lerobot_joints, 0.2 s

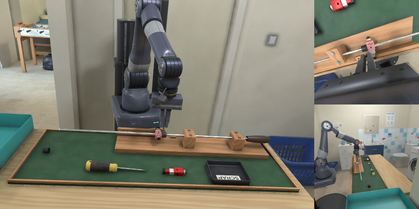R joints -3 23 93 0 64 18, 461 21 889, -1 0 -100, -25 -97 1, 8. Torso joints 386. Base. Camera 1200 -271 1332, -86 30 -42, 29 95 8
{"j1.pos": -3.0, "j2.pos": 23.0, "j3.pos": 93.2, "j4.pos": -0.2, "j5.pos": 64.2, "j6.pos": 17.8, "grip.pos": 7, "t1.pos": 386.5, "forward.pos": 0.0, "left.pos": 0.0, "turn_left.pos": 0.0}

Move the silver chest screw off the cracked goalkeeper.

{"j1.pos": -8.0, "j2.pos": 21.9, "j3.pos": 95.8, "j4.pos": 0.0, "j5.pos": 62.8, "j6.pos": 22.7, "grip.pos": 0, "t1.pos": 386.4, "forward.pos": -0.1, "left.pos": -0.1, "turn_left.pos": 0.0}
